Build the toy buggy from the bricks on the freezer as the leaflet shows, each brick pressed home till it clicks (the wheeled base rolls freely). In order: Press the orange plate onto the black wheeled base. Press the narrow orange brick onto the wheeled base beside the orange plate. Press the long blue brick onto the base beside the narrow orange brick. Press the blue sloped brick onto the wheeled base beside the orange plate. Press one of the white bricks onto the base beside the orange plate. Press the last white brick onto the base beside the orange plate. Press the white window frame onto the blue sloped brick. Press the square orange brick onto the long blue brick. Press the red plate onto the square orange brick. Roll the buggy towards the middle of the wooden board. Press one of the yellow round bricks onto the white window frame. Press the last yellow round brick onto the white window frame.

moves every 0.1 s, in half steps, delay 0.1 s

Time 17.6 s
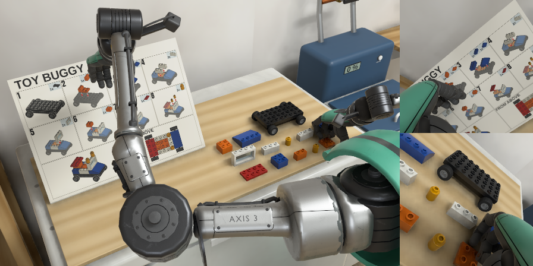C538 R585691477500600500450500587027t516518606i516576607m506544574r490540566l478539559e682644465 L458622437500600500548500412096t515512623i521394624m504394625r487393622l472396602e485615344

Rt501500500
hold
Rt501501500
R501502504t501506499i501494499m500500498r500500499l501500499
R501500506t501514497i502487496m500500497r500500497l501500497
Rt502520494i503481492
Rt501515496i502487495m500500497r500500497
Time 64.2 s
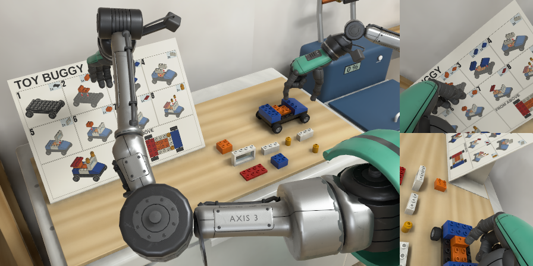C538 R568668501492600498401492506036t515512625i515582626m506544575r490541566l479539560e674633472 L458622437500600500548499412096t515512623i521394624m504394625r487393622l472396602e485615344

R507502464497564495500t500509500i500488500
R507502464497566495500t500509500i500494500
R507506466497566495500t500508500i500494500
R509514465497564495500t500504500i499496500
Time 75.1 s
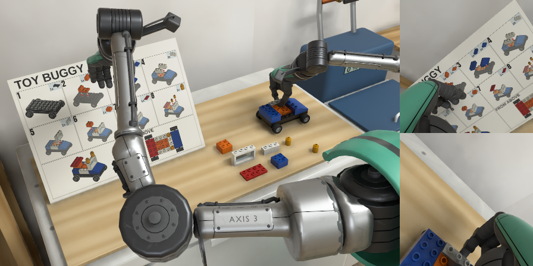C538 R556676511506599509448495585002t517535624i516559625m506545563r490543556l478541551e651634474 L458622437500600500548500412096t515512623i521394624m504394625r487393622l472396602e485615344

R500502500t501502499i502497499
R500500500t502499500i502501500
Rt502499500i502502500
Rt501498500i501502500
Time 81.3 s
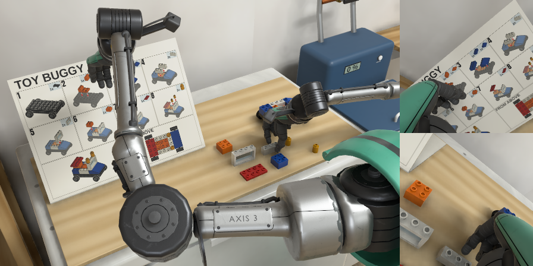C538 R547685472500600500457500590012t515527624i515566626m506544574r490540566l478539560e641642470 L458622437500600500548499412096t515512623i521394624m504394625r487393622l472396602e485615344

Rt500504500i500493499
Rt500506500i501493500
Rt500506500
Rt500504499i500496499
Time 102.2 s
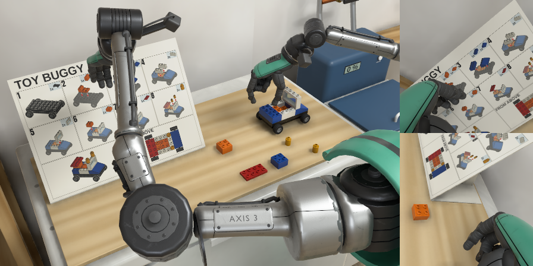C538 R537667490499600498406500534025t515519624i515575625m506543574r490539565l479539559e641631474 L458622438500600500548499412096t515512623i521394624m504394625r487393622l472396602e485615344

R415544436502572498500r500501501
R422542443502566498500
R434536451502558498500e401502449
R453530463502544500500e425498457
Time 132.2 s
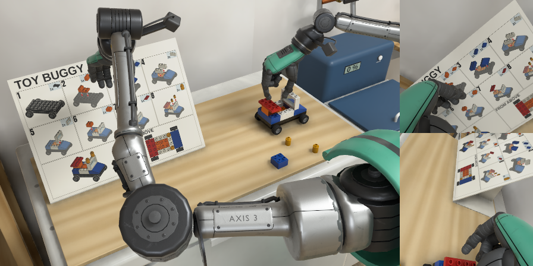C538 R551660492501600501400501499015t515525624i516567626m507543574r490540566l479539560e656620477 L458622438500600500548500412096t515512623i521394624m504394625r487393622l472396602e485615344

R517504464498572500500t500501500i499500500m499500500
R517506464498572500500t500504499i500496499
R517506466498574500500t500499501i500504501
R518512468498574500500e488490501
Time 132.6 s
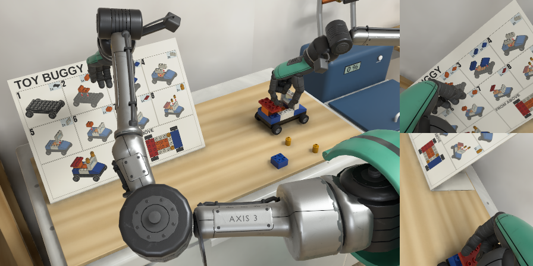C538 R554661484500600500413500550009t515529624i515564625m506543574r490540566l479539560e660617477 L458622437500600500548499412096t515512623i521394624m504394625r487393622l472396602e485615344

R516522468498572500500e474494501
R513532473498564500500t500499500
R510544478500550500500
R507550486500532498500
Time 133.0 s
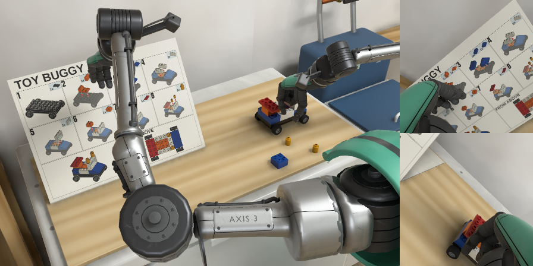C538 R557668479499600500445499583013t515527624i516566626m506543574r490540566l479539560e655618477 L458622437500600500548499412096t515512623i521394624m504394625r487393622l472396602e485615344

R505552493498514498500
R502546498
R500540498500502500500
R500528500
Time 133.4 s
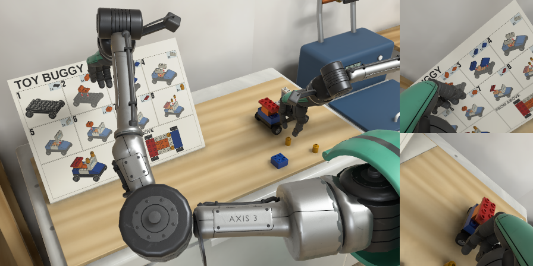C538 R558678478500600500450500587013t515527624i516566626m506543574r490540566l479539560e653623476 L458622438500600500548500412096t515512623i521394624m504394625r487393622l472396602e485615344

R500514500
hold
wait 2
R502510502
R503520503e502502500
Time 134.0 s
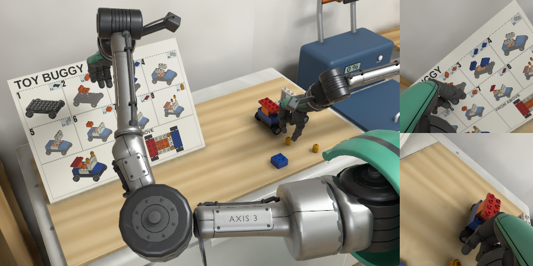C538 R558680478500600500451500587013t515527624i516566626m506543574r490540566l479539560e653625476 L458622437500600500548500412096t515512623i521394624m504394625r487393622l472396602e485615344

R503524503
R502520500
R502514498
hold
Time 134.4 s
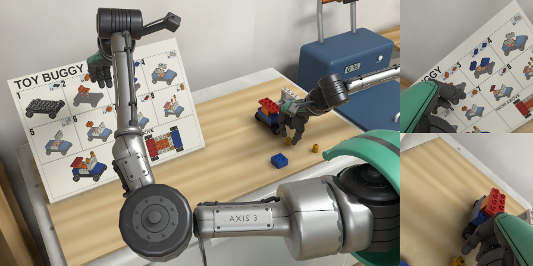C538 R558685478500600500451500587013t515527624i516566626m506543574r490540566l479539560e653626476 L458622438500600500548499412096t515512623i521394624m504394625r487393622l472396602e485615344

hold
Rt500503500i500497500
Rt500505500i500495500
Rt500505500i500495500
Rt500504500i500494500
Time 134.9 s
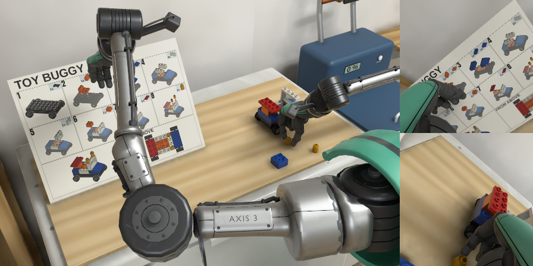C538 R558685478500600500451500587007t515531624i516563626m506543574r490540566l479539560e653626476 L458622437500600500548499412096t515512623i521394624m504394625r487393622l472396602e485615344

Rt500504500i500494500
Rt500504500i501494500
Rt500503499i501496499
Rt500508498i501492497m500500498r500501498l500500498
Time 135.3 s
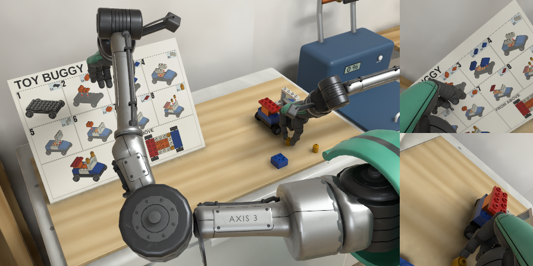C538 R558685478500600500451500587004t515532625i516560626m506543574r490540566l479539560e653626476 L458622437500600500548500412096t515512623i521394624m504394625r487393622l472396602e485615344

Rt501512496i502488495m501500497r500500497
Rt501513495l501500497
R500496500t502515495i502487495m500500497r500500497
R500482500m500500497r500500497l501501497
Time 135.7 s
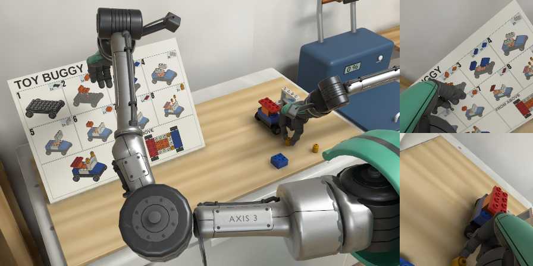C538 R558685478500600500451500587002t515534624i516559625m507543571r490540563l479539557e653626476 L458622437500600500548499412096t515512623i521394624m504394625r487393622l472396602e485615344

R500464500t501513496m500500497
R502442502m500500497r500500497l500500498
R501426506m500500497l500500498e503464503
R501418524e505458503
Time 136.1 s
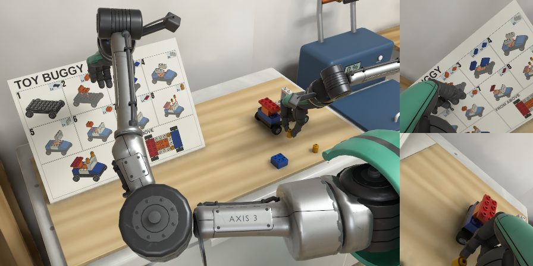C538 R558674479500600500451500587003t515533624i516559625m506544567r491540559l479540554e654621477 L458622438500600500548499412096t515512623i521394624m504394625r487393622l472396602e485615344

R502420547500500498500m500500497r500501498l500501498
R504434575
R504450597502500498500
R504460605m500501498r499501498l500501499
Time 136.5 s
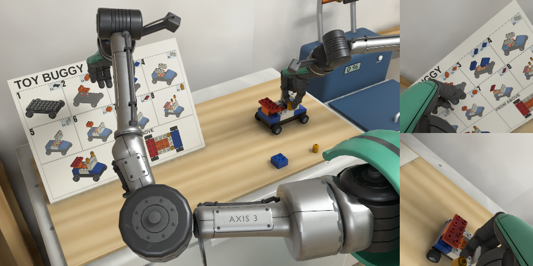C538 R559659493501600500451501587003t515533624i516559625m507544565r491541558l479540552e656615477 L458622437500600500548500412096t515512623i521394624m504394625r487393622l472396602e485615344

R504464604e498484500
R502484585e496490501
R501508561502500500500
R501524535r500502499
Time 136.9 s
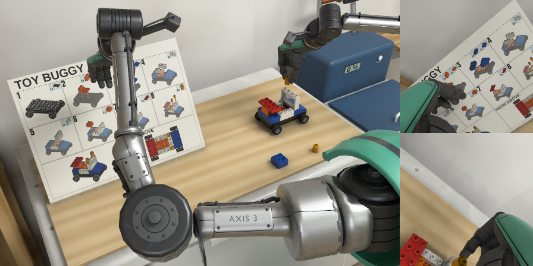C538 R559656511502600500451501587003t515533624i516559625m507545563r490542556l478541551e655613477 L458623437500600500548499412096t515512623i521394624m504394625r487393622l472396602e485615345

R501524514
R500516502
R502506498500502500500
hold
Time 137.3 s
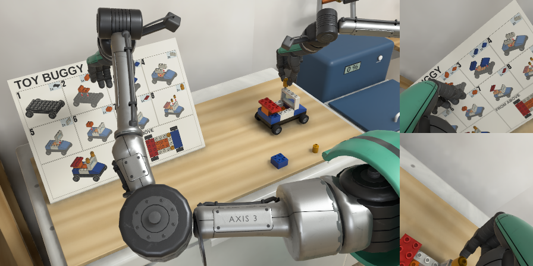C538 R560660513502600500451501587003t515533624i516559625m507545563r490543556l478541551e655615477 L458622437500600500548500412096t515512623i521394624m504394625r487393622l472396602e485615345

hold
R500502500501500504500
R502502502502500508500
R502504502
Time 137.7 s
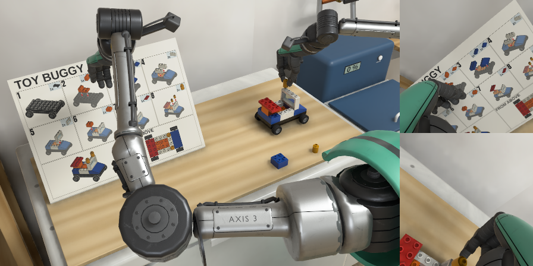C538 R560660513500600501451499587003t515533624i516559625m507545563r490543556l478541551e657616477 L458622438500600500548499412096t515512623i521394624m504394625r487393622l472396602e485615345

R500506502
R500506502
R500506500
R502504500
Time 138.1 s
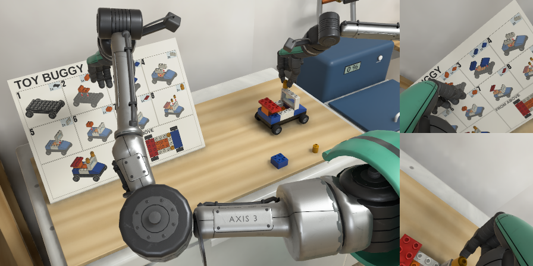C538 R560662513499600501451499587003t515533624i516559625m507545563r490543556l478541551e657616477 L458622438500600500548499412096t515512623i521394624m504394625r487393622l472396602e485615345

R502504500
hold
hold
hold
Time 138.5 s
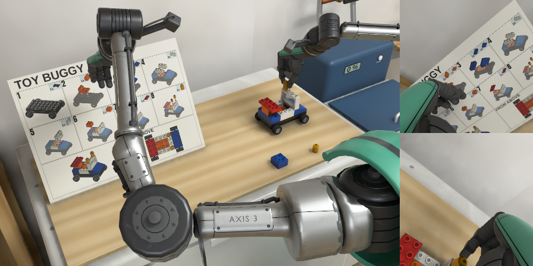C538 R560662513499600501451498587003t515533624i516559625m507545563r490543556l478541551e657617477 L458622437500600500548500412096t515512623i521394624m504394625r487393622l472396602e485615345

R500504500
R500508500
R500510500
R500510500
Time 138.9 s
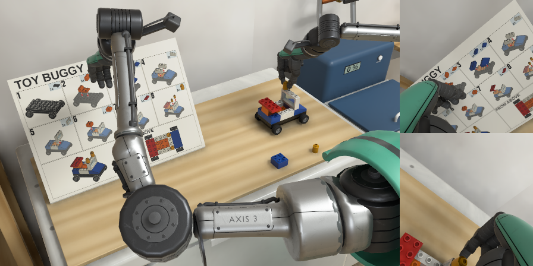C538 R560663513499600501451498587003t515533624i516559625m507545563r490543556l478541551e657617477 L458622437500600500548500412096t515512623i521394624m504394625r487393622l472396602e485615345

hold
R500508500500500500500
hold
hold
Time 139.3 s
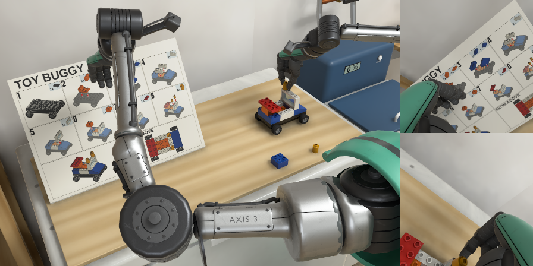C538 R560663513498600501451498587003t515533624i516558625m507545563r490543556l478541551e657617477 L458622437500600500548500412096t515512623i521394624m504394625r487393622l472396602e485615345

R502502500t502510497i502490497
R502500500t501503499i501497499
R500500500t500499500i500501500
Rt499498500
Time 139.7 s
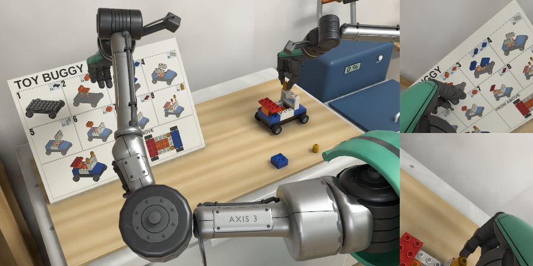C538 R560663513499600501451498587005t515533624i516560626m507545563r490543556l478541551e657617477 L458622438500600500548499412096t515512623i521394624m504394625r487393622l472396602e485615345

Ri499501500
R500496500t500498500i499502500
R500482500t500495500i499506500m500500502r500499501l500499501
R502464498m500498504r500499502l500499504
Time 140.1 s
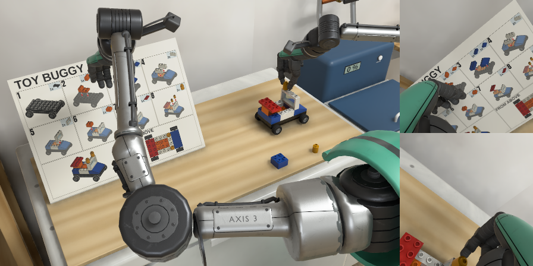C538 R560662513499600501451498587009t515530624i515562626m507545563r490543556l478541551e657617477 L458622438500600500548499412096t515512623i521394624m504394625r487393622l472396602e485615345

R506446482t500497500m500499507r500498506l500499503
R512446463m500500504r500499504l501499506e516472499
R523484436m500500503r500499507e528484498
R531530414500500498500m500500502r500499505l501499504
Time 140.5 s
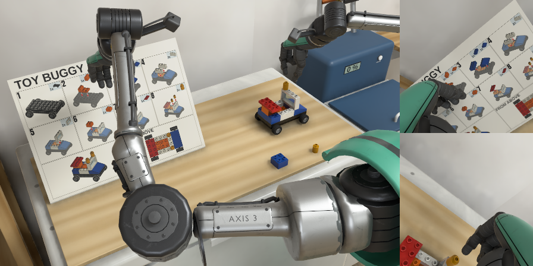C538 R562653506498600501451498587013t515527624i515567626m507544569r490541562l479540557e660612477 L458622438500600500548500412096t515512623i521394624m504394625r487393622l472396602e485615344

R533558405r500499504l500500502
R533560405498498498500m500500502l500500501
R533562405m500500502r500500501
R531562405498500498500m500500502e516520497
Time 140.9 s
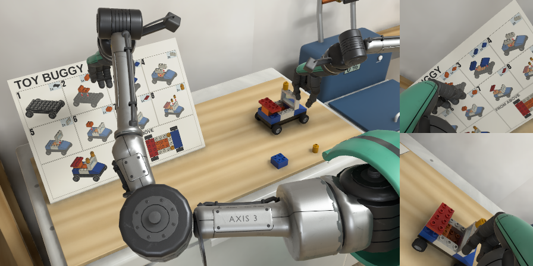C538 R569665486499600501451498587013t515527624i515567626m507543571r490540566l479539559e667618476 L458622438500600500548499412096t515512623i521394624m504394625r487393622l472396602e485615344

R528560412m499500502
R525554425498500498500m499500502
R516546452
R508536478m500501501
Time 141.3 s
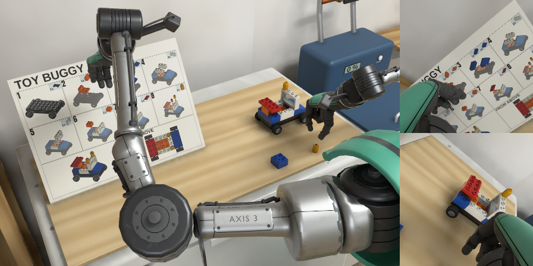C538 R574677470499600500451499587013t515527624i515567626m506543573r490540566l479539559e668623475 L458622437500600500548500412096t515512623i521394624m504394625r487393622l472396602e485615344

R503522493m500501501
hold
hold
hold
R502510502
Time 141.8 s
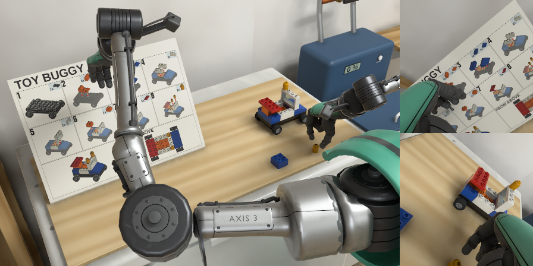C538 R574680469500600500451500587013t515527624i515567626m506544574r490540566l479539559e668624475 L458622437500600500548500412096t515512623i521394624m504394625r487393622l472396602e485615344

R503520503
R503524503
R502522502
hold
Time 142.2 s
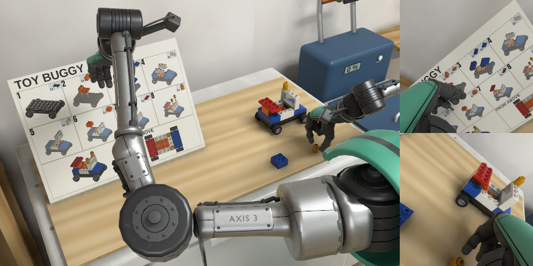C538 R575684470500600500451500587013t515527624i515567626m506544574r490540566l479539559e668626475 L458622438500600500548499412096t515512623i521394624m504394625r487393622l472396602e485615344

hold
hold
Rt500504501i500494500
R500500500
Rt500504500i500494500
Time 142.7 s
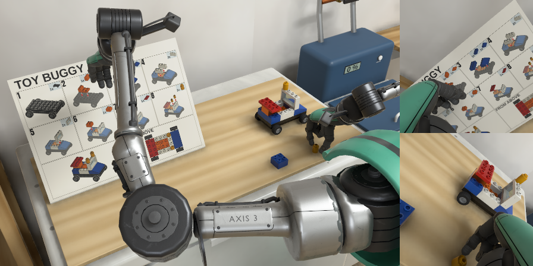C538 R575685470500600500451500587009t515529625i515563626m506544574r490540566l479539559e668627475 L458622437500600500548500412096t515512623i521394624m504394625r487393622l472396602e485615344

Rt500506500i501493500
Rt500506500i501494500
Rt500503500
Rt501505498i501494498m500500499
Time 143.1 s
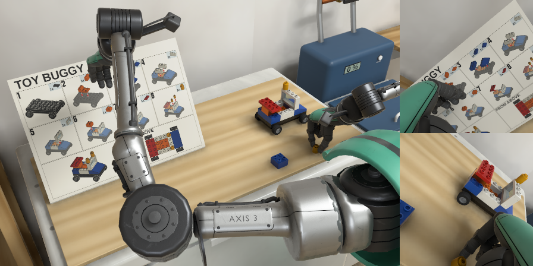C538 R575685470500600500451500587004t515532625i516559627m506544574r490540566l479539559e668627475 L458622437500600500548500412096t515512623i521394624m504394625r487393622l472396602e485615344

Rt501509496i502489495m500500497r500500497l500500498
Rt501514495i502486494l501500497
Rm500500497r500500497
R500490500t502514496i502488496m500500497r500500497l501501498
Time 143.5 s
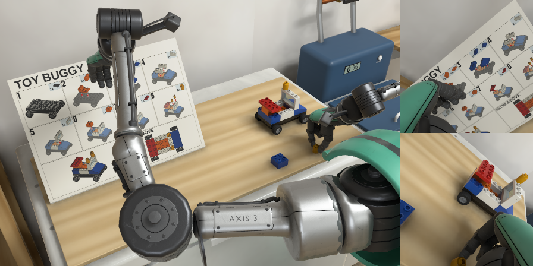C538 R575685470500600500451500587003t515532624i516557625m506544571r490540563l479539557e668627475 L458622437500600500548499412096t515512623i521394624m504394625r487393622l472396602e485615344

R499474504m500500497r500500497l500500498e498482502
R494456520500500498500m500500497l500500498e499472504
R487442544m500500497r500500497l500500498e499468504
R481434565
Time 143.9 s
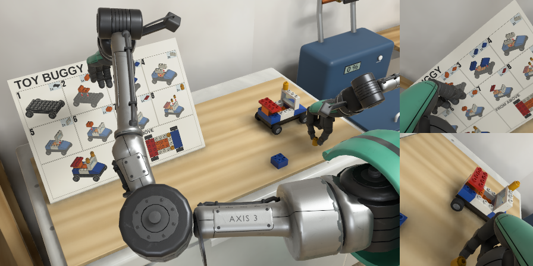C538 R574677474501600500451501587003t515533624i516558625m506544568r490540560l479540554e668622476 L458622437500600500548500412096t515512623i521394624m504394625r487393622l472396602e485615344

R478428580502500500500m500500497r500501497l500501498
R475426585
R474424587502500498500m500500497l500501498
R476440579m500500497r499501499e474472503
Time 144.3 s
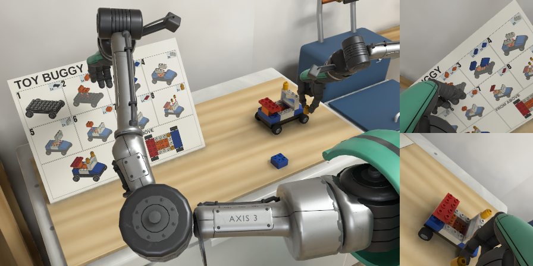C538 R569661492502600500451501587003t515533624i516558625m506544565r490541557l478541552e666616476 L458622438500600500548500412096t515512623i521394624m504394625r487393622l472396602e485615344

R482466567e480480502
R488494548
R495514524m500501500r500501499l500501499
R497520507
